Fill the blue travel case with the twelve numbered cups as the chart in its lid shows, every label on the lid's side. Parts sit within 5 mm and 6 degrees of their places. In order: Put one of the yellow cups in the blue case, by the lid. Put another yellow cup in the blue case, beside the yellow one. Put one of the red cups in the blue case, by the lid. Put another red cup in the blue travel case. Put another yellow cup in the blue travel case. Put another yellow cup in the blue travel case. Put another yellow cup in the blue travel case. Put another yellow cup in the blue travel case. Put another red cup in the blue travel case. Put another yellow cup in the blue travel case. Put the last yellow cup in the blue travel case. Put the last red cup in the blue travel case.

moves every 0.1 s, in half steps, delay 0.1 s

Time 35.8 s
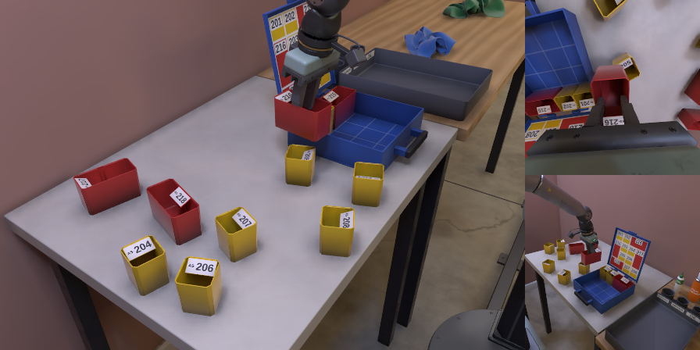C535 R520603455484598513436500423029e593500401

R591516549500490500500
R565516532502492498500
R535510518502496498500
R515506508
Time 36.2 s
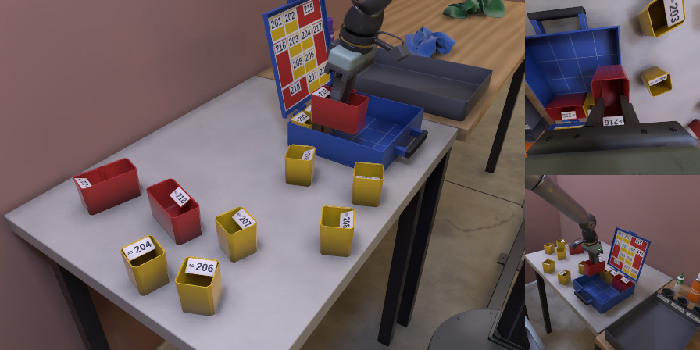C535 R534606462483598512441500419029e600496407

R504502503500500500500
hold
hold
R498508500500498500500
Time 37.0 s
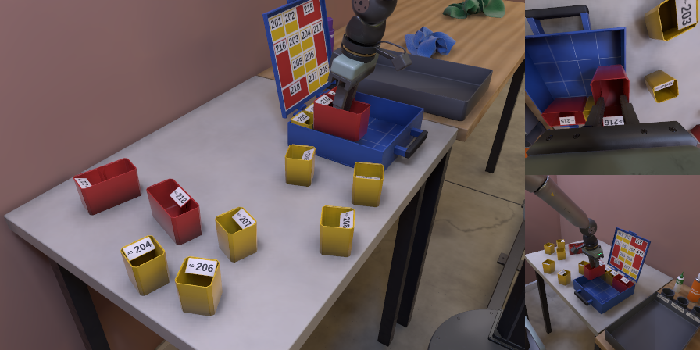C535 R535613463483598511443499418029e596498409

R498554498
R498546500
R498534500
R500518500
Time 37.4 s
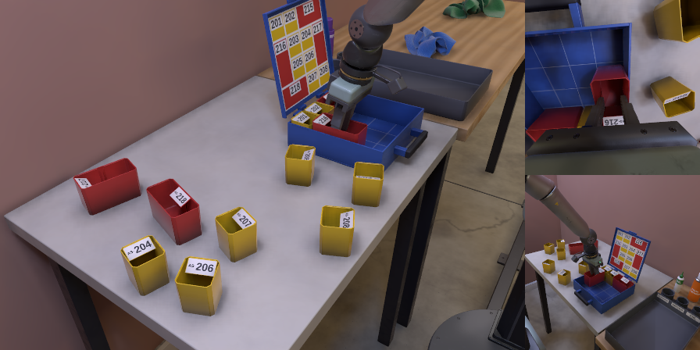C535 R534623463483598511443499418029e590502411

R500508498
hold
hold
R500502500500500500493
hold
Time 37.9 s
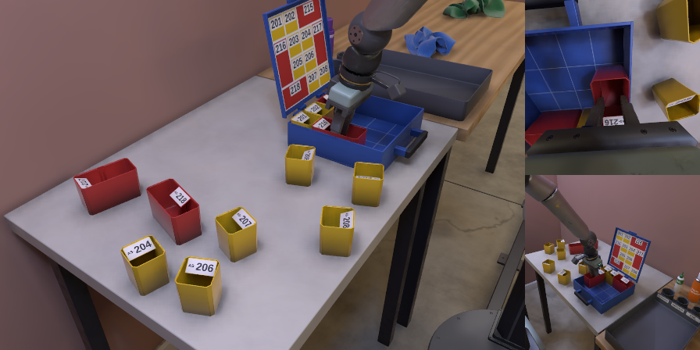C535 R534624463483598511443499418029e589502411

hold
hold
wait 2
R504484499
R506468497
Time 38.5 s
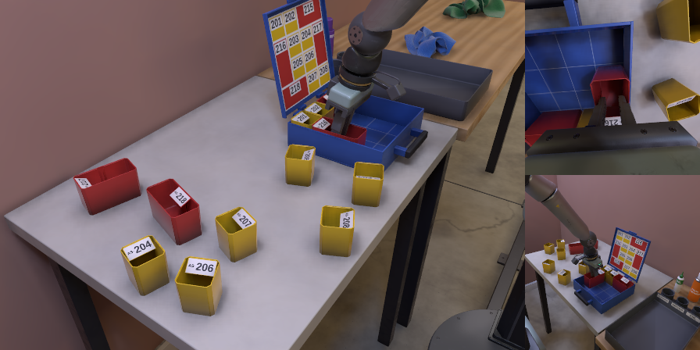C535 R534624463483598511443499418022e590501411

R509450491502498500500
R510442487502492500494
R509456479506474499500
R506480471512454500500
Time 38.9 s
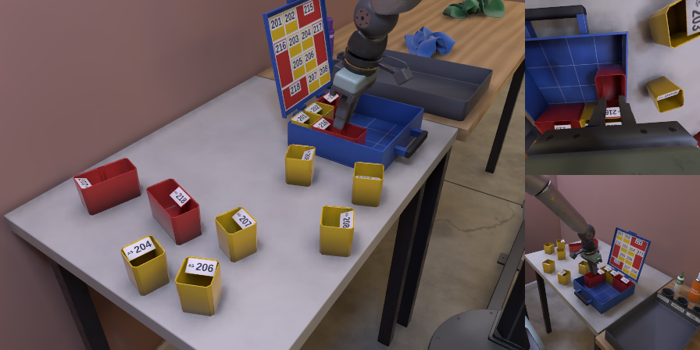C535 R536613460482598512447500415016e599496408

R505496457518434502500
R508500449523420503500
R507500445522414501500
R509500444520414495500
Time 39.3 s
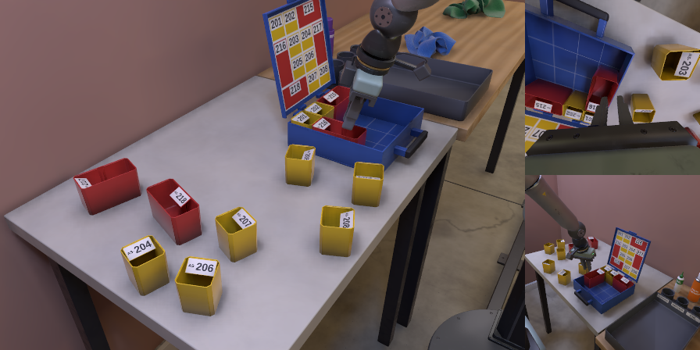C535 R538612451474595514497514401016e609492409

R509502442519414490500
R511504442518414486500
R515506442513412478500
R515508444508412471500
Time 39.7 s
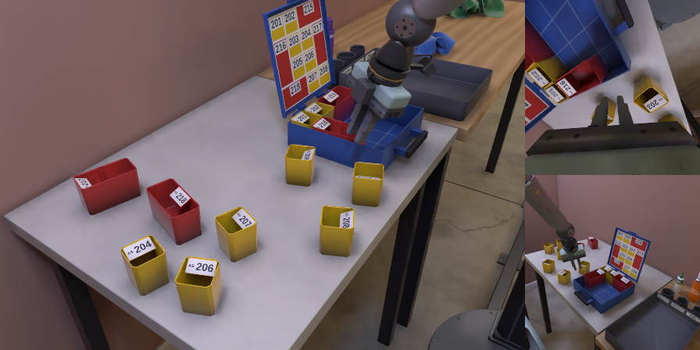C535 R540612438474596510560524423016e613490410

R515512446502418466500
R516518452497428464500
R512516468497450474500
R508512483496472486500
